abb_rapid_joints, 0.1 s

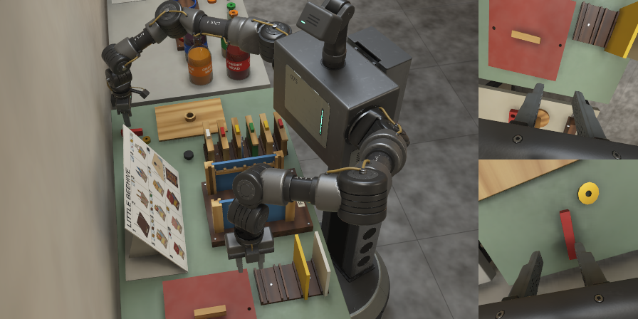R joints 86 62 -114 65 -64 9 122, 482 -623 828, 0 0 -100, 44 90 0, 45. L joints 127 38 -123 106 -74 25 43, 509 311 1086, 0 0 -100, -94 35 0, 40. Torso joints 750. Base. Camera 925 1047 2382, -32 -60 -73, -86 50 -3
T_ROB_R: MoveAbsJ [85.7,62.5,-113.7,65.2,-63.8,9.1,121.7], vmax, fine, tool0;
T_ROB_R: g_MoveTo 45.2;
T_ROB_L: MoveAbsJ [126.8,37.8,-122.7,106.4,-74.1,24.9,43.4], vmax, fine, tool0;
T_ROB_L: g_MoveTo 40.2;
Set_torso [750.2];
Set_base [0.0,0.0,0.0];

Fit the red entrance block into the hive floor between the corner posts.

T_ROB_R: MoveAbsJ [85.5,62.4,-112.9,66.9,-64.2,8.0,123.8], vmax, fine, tool0;
